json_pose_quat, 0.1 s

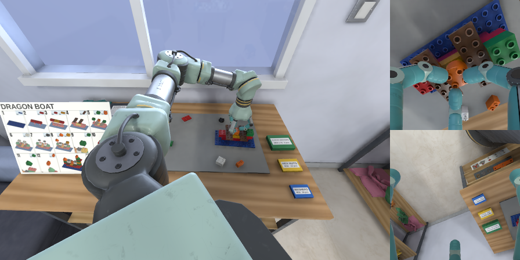R 426 -153 382, 0 0 -100, 0 100 0, 142, tips 0 -82 147, 71 41 147, -71 41 147. L 495 416 78, -1 -1 -100, 79 -62 0, 23, tips 0 20 132, 17 -9 133, -17 -9 132. Base. Head 59 46. Camera 67 70 611, 35 60 -72, 86 -51 0
{"right": {"position": [0.426, -0.153, 0.382], "rotation": [0.001, 0.000, -1.000, 0.000], "gripper": 0.142, "thumb": [0.000, -0.082, 0.147], "index": [0.071, 0.041, 0.147], "middle": [-0.071, 0.041, 0.147]}, "left": {"position": [0.495, 0.416, 0.078], "rotation": [0.003, 0.899, 0.439, -0.006], "gripper": 0.023, "thumb": [0.000, 0.020, 0.132], "index": [0.017, -0.009, 0.133], "middle": [-0.017, -0.009, 0.132]}, "base": [0.000, 0.000, 0.000], "head": [1.035, 0.802]}

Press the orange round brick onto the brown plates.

{"right": {"rotation": [0.000, 0.000, -1.000, 0.001]}, "left": {"position": [0.495, 0.415, 0.077], "gripper": 0.007, "thumb": [0.000, 0.016, 0.130], "index": [0.012, -0.006, 0.130], "middle": [-0.012, -0.006, 0.128]}}
